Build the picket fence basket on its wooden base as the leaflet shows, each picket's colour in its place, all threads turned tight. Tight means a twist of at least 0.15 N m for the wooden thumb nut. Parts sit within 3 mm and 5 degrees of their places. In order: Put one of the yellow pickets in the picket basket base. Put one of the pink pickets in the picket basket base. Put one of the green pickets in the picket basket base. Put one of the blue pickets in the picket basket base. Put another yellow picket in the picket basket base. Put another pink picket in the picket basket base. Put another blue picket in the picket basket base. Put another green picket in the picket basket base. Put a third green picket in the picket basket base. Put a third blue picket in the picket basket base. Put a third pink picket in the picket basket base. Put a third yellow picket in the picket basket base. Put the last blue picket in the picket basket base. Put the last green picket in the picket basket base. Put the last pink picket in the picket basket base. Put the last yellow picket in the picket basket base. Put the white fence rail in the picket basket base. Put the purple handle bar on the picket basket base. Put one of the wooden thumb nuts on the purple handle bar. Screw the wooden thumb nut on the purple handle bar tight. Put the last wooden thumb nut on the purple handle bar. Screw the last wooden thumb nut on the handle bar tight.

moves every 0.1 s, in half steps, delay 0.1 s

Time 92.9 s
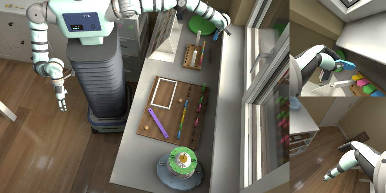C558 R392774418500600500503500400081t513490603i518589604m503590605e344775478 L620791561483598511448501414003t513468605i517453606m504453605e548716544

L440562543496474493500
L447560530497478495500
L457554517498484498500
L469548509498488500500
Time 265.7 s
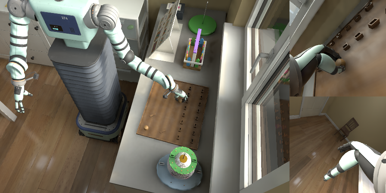C558 R346763410500600500478500402081t513490603i518589604m503590605e315762481 L554840456500600500401500516023t513477604i518442605m503442605e471777498

L498470501
L499482503
L499492503
hold
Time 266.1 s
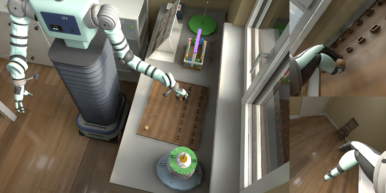C558 R345763410500600500478500402081t513490603i518589604m503590605e315762481 L554835456500600500401500517023t513477604i517442605m503442605e469777499

L498496501
hold
hold
L499478507500494500500
L500458513500488500500
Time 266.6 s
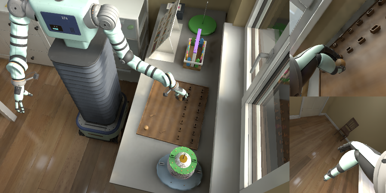C558 R346763410500600500478500402081t513490603i518589604m503590605e315762481 L554834456500600500401500516023t513477604i517442605m503442605e469778499

L499442521500478500500
L501428529500470500500
L502428535500466500500
L501432538502464499500
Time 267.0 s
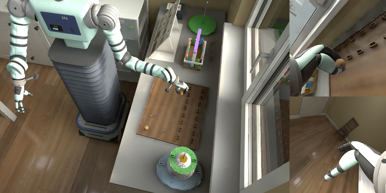C558 R346763410500600500478500402081t513490603i518589604m503590605e315762481 L555823460500600499400500501023t513477604i517442605m503442605e466778496

L501438538503464501500
L502444539501464502500
L501448542500464500500
L498452546502464499500
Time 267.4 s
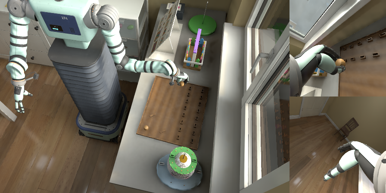C558 R345763410500600500478500402081t513490603i518589604m503590605e315762481 L555810468500600499404499474023t513477604i517442605m503442605e464778488

L495458549503462501500
L495464552503462501500
L491466554502464499500
L489470555502464499500
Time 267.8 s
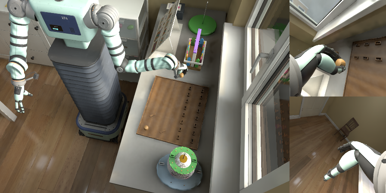C558 R345763410500600500478500402081t513490603i518589604m503590605e315762481 L554800480500600500416500445023t513477604i517442605m503442605e464776481

L486474556502462499500
L484476557501464502500
L480476559501464502500
L479476562502464499500e509494491
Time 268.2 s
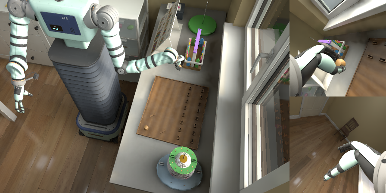C558 R345763410500600500478500402081t513490603i518589604m503590605e315762481 L552796491500600499432500427023t513477604i517442605m503442605e465775476

L478478564502464499500e511496495
L475480566501464502500e513494491
L471482568501464502500e513496494
L471480568502468499500
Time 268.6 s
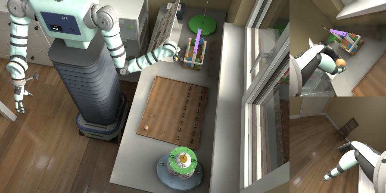C558 R345763410500600500478500402081t513490603i518589604m503590605e314762481 L547792505500600500455500411023t513477604i517442605m503442605e467774474

L475488557500476500500
L480494541500484500500
L489496523503492501500
hold
